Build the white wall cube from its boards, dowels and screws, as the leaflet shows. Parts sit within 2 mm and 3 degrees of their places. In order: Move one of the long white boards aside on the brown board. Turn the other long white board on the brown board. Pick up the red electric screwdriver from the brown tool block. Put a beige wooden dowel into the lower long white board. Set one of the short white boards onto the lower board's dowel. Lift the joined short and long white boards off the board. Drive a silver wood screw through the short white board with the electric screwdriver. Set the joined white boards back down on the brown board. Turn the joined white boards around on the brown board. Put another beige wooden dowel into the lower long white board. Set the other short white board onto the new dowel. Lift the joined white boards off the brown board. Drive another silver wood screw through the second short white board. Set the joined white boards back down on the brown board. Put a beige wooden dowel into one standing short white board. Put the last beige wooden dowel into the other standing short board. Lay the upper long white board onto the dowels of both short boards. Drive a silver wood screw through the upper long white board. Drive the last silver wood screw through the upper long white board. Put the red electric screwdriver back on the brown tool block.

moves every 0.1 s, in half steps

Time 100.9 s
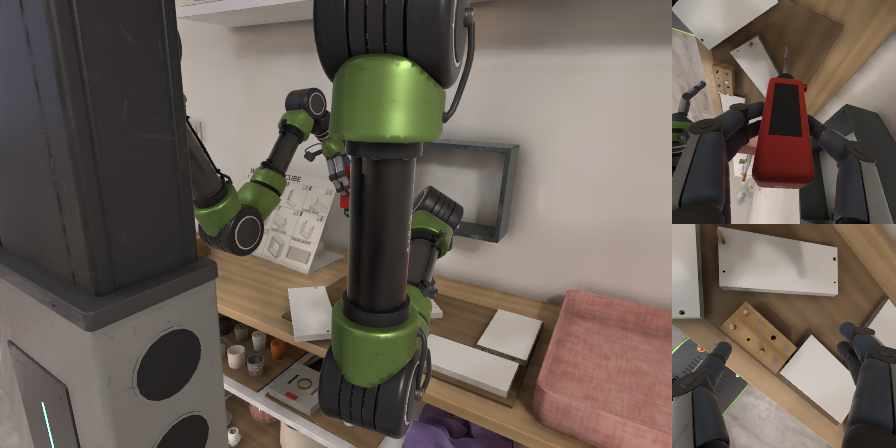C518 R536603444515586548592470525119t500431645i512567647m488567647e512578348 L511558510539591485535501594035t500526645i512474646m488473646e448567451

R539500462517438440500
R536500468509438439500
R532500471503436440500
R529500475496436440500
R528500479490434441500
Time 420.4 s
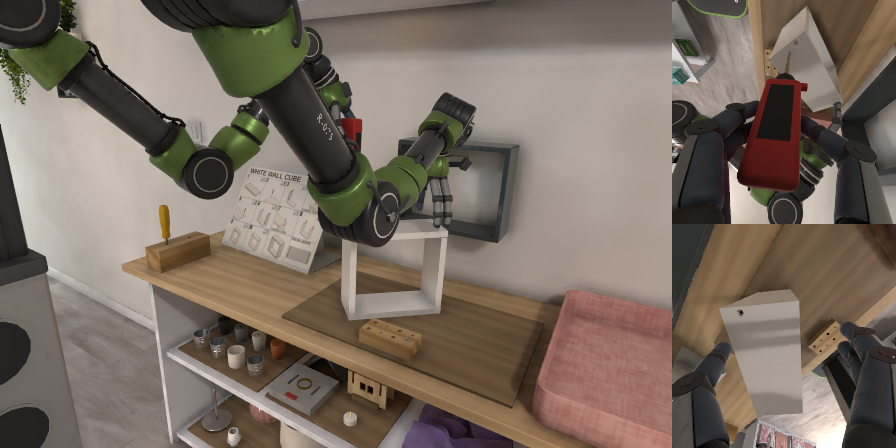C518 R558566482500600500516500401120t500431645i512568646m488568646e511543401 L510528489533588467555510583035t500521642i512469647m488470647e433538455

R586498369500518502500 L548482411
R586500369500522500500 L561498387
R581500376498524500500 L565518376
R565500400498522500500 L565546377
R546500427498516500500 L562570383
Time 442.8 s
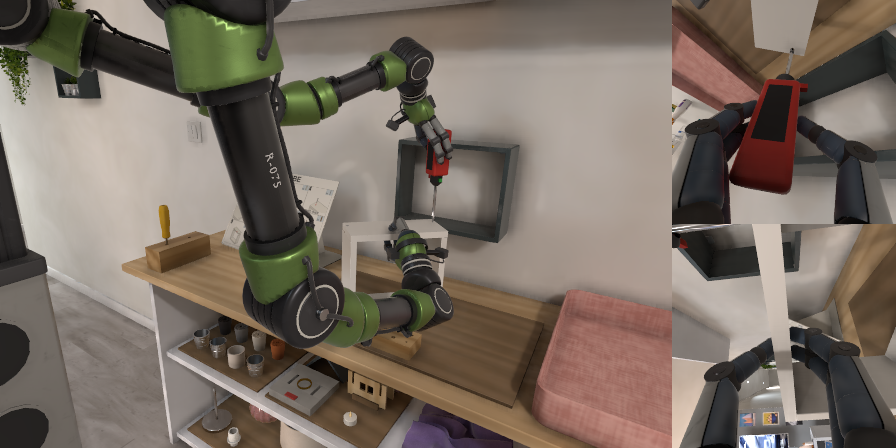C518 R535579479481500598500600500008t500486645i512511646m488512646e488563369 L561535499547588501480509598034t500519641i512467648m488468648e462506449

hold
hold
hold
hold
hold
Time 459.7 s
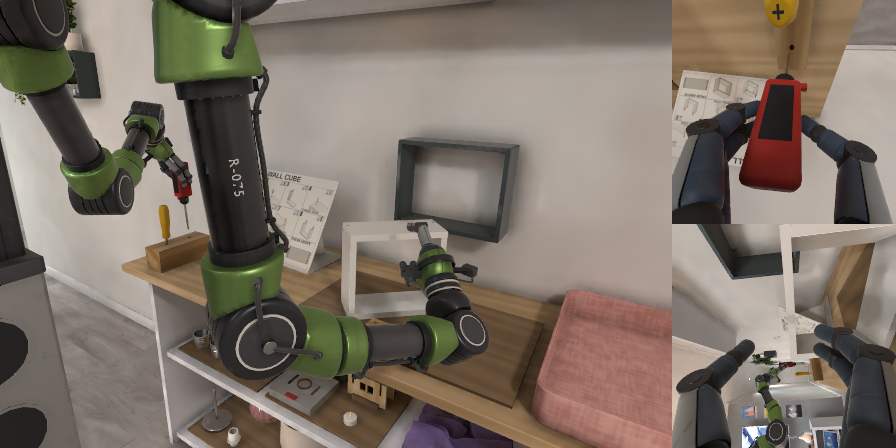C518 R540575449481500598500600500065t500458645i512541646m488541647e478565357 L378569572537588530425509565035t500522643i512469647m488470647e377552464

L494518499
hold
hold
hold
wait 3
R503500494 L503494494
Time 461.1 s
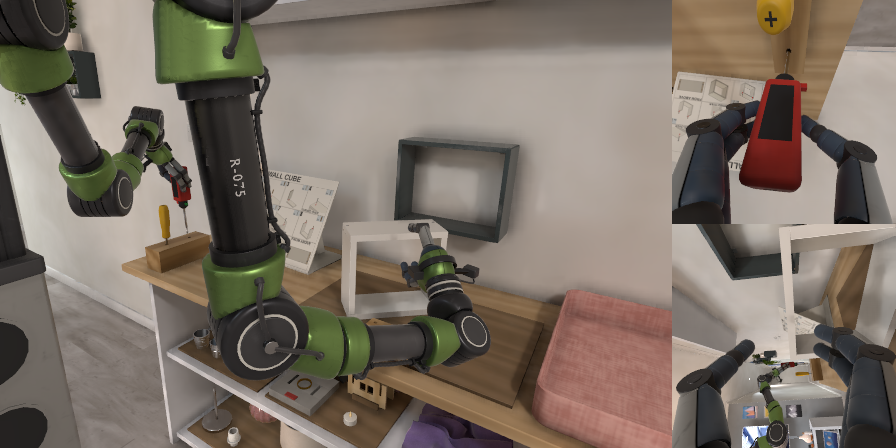C518 R541576448481500598500600500065t500458645i512541646m488541647e478565357 L378572571536588530424509565035t500522643i512469647m488470647e377552463

L505498497502496502500
L509500496501494504500
L513506496501490506500
L517510497503488507500
L513514496503488507500
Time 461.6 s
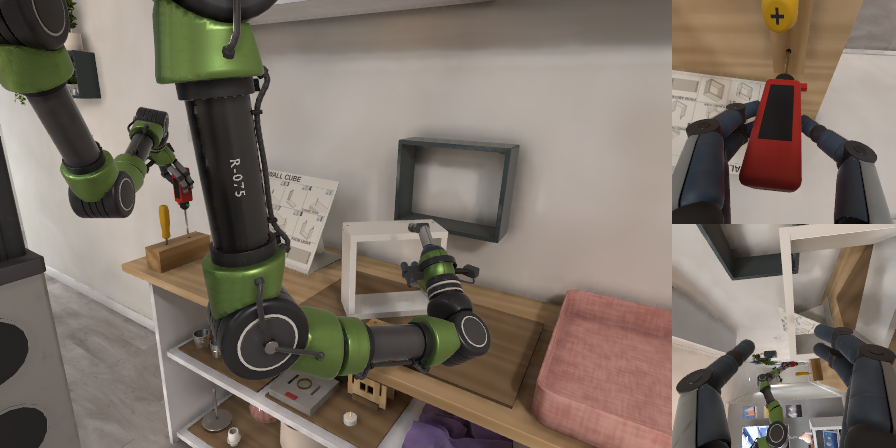C518 R541576448481500598500600500065t500458645i512541646m488541647e478565357 L379573571532589532421506562035t500522643i512469647m488470647e379553462

L511516496
L505516495
L501516496t500466481m500530490
L499514496
L498510498
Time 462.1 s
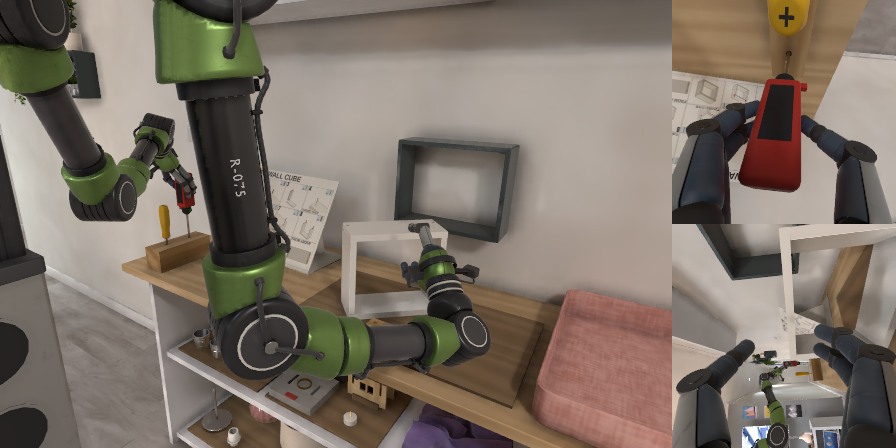C518 R541576448481500598500600500065t500458645i512541646m488541647e478565357 L380577571530589534419504559035t500522643i512469647m488470647e380554460

hold
hold
hold
L501506496
L501514496
L501530496
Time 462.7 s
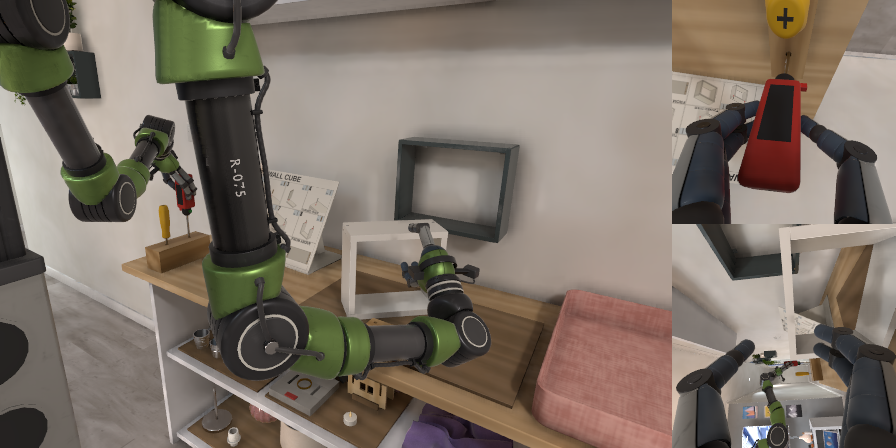C518 R541576448481500598500600500065t500458645i512541646m488541647e478565357 L380578571530589535419504559035t500521642i512469647m488470647e380554460

L499546496
L499562496
L500554502t500470485i500534487m500533487
L498542498
R499498496 L499532496
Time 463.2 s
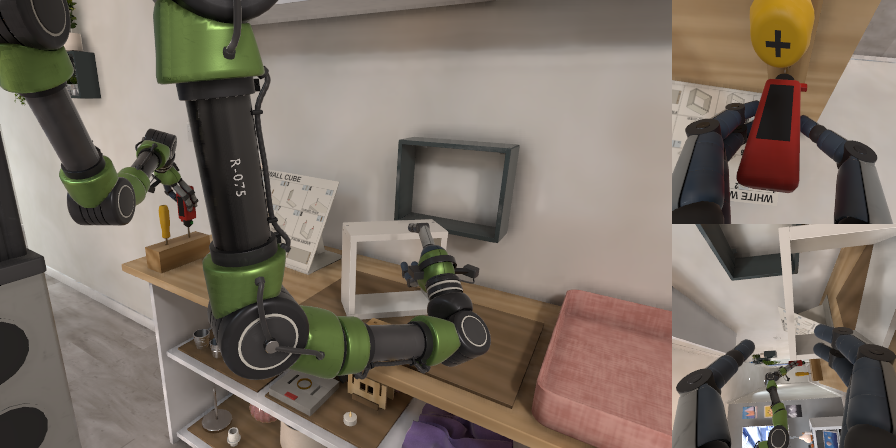C518 R541576449481500598500600500065t500458645i512541646m488541647e478565357 L380588572530589534419504559035t500521642i512469647m488470647e380555457

L499522496
L501514496
L500508498
hold
hold
hold
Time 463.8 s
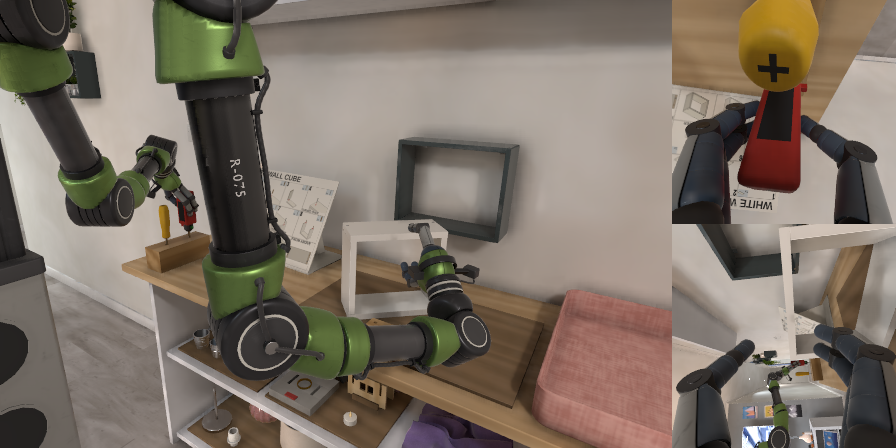C518 R541576448481500598500600500065t500458645i512541646m488541647e478565357 L380591571530589535419504559035t500522642i512469647m488470647e380556457

Lt500483494i500518496m500517496
Lt500501500i500501500m500501500
Lt500501500i500499500m500499500
Lt500502500i500497500m500497500
Lt500502500i500496500m500496500
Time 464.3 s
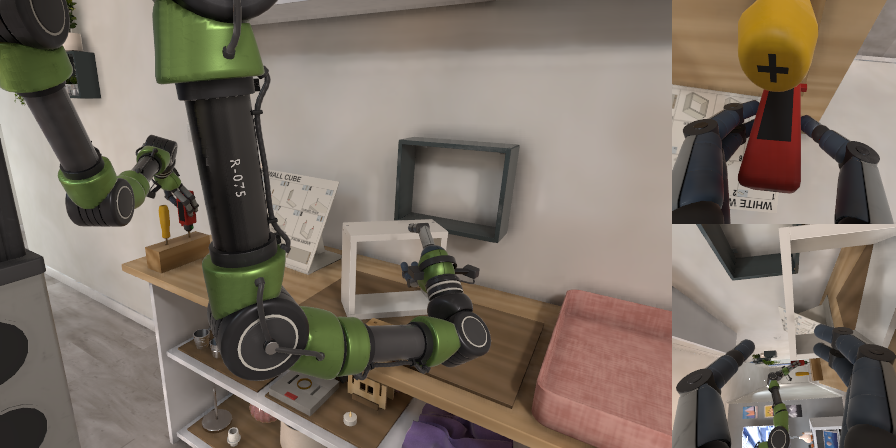C518 R541576448481500598500600500065t500458645i512541646m488541647e478565357 L380591571530589534419504559041t500525643i512466648m488467647e380556457

Lt500510501i500493499m500493499
Lt500521502i500486499m500488499
Lt500518502i500490499
Li500496500m500494500
hold
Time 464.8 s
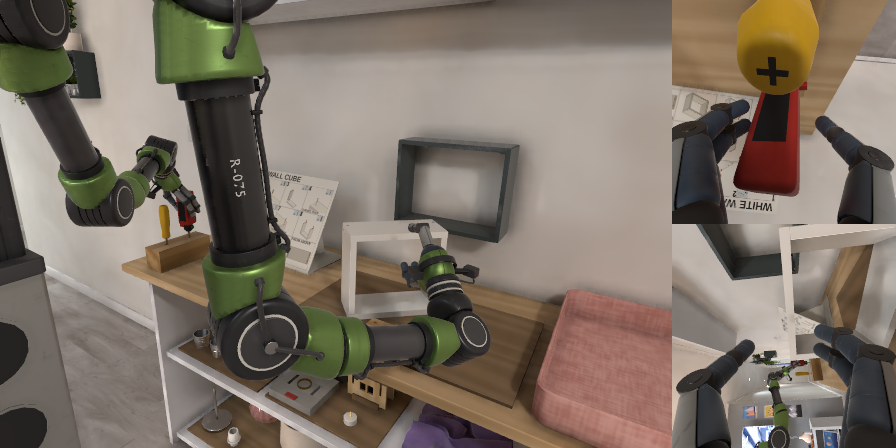C518 R541576448481500598500600500065t500458645i512541646m488541647e478565357 L380592571530589534419504559072t500545645i512455647m488456647e380556457

Li500501500
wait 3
L500492498
L500480498
L500460498
L500438498
L498418498
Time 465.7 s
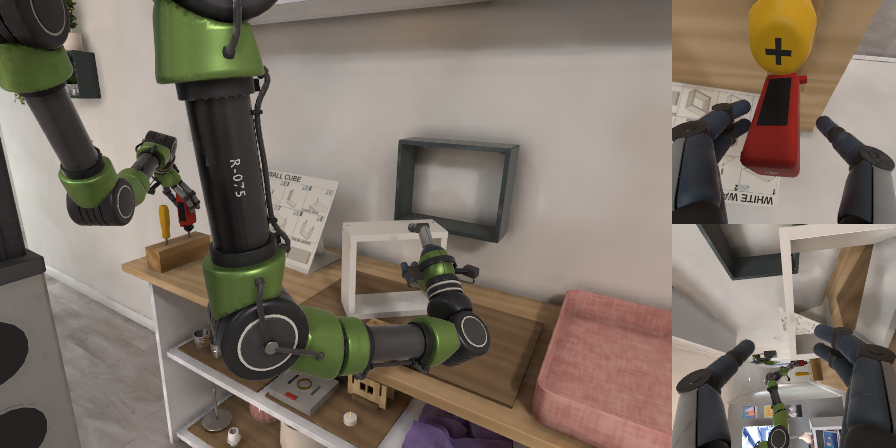C518 R541576448481500598500600500065t500458645i512541646m488541647e478565357 L380587571530589534419504559072t500545645i512456647m488456647e380555457

L498408498
L499404492
L499402482
L502400466
L501398449
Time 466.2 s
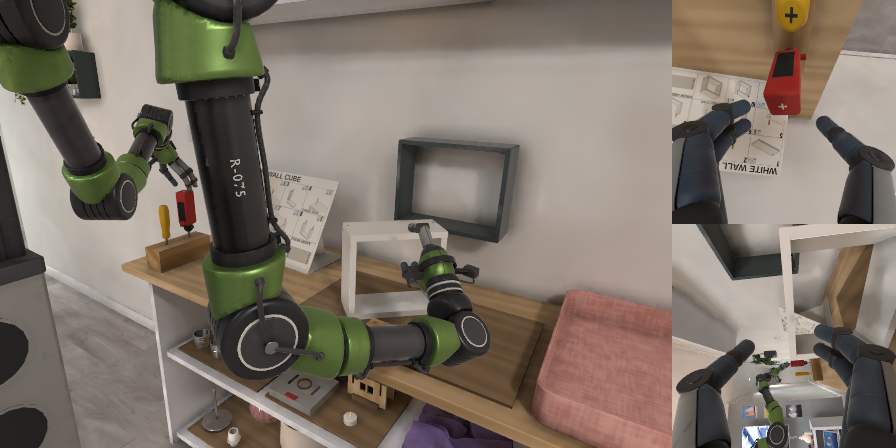C518 R541576448481500598500600500065t500458645i512541646m488541647e478565357 L380568569529589535419504559072t500545645i512456647m488456647e380554461

L502408443
L501424447
L501448462
hold
hold
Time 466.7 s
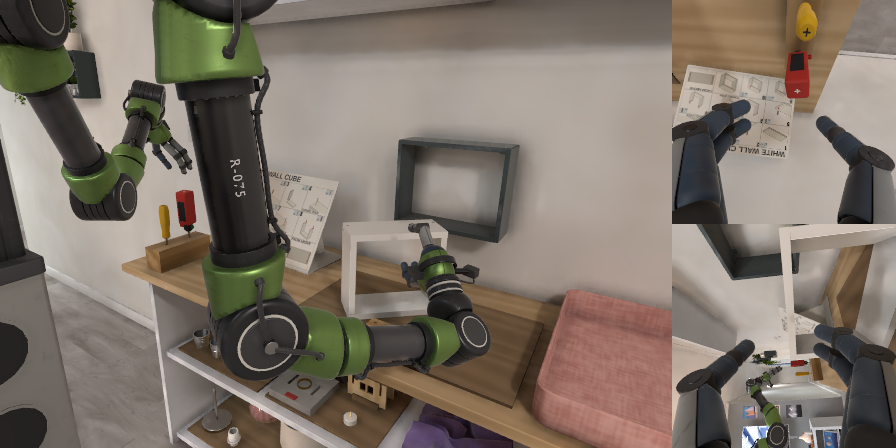C518 R541576448481500598500600500065t500458645i512541646m488541647e478565357 L381555561529589535419504559072t500545645i512456647m488456647e380554460

hold
hold
hold
hold
hold
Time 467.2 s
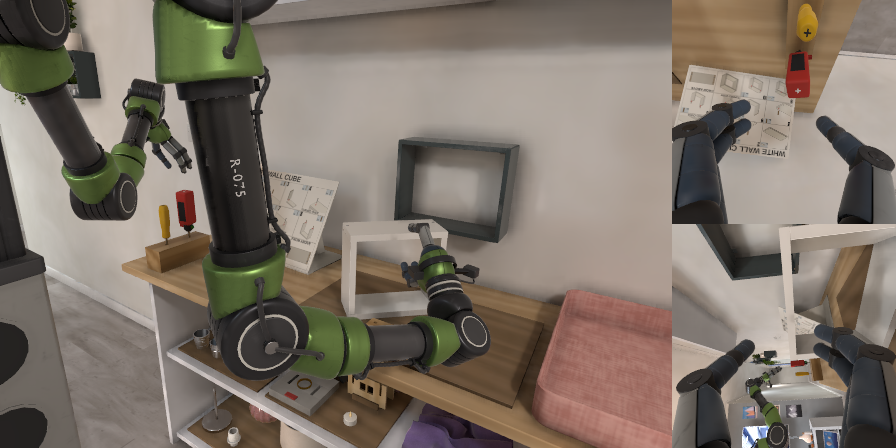C518 R541576448481500598500600500065t500458645i512541646m488541647e478565357 L381554561530589534419504559072t500545645i512456647m488456647e380554461

hold
hold
hold
hold
hold
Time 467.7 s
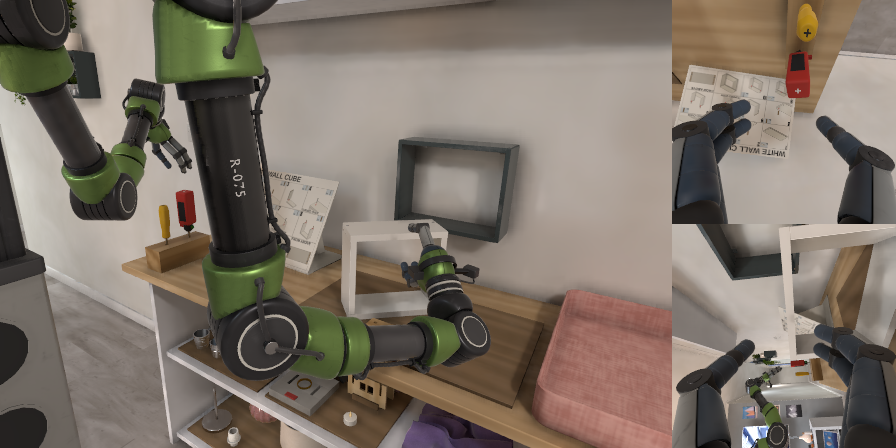C518 R541576448481500598500600500065t500458645i512541646m488541647e478565357 L381554561530589534419504559072t500545645i512456647m488456647e380554461

done
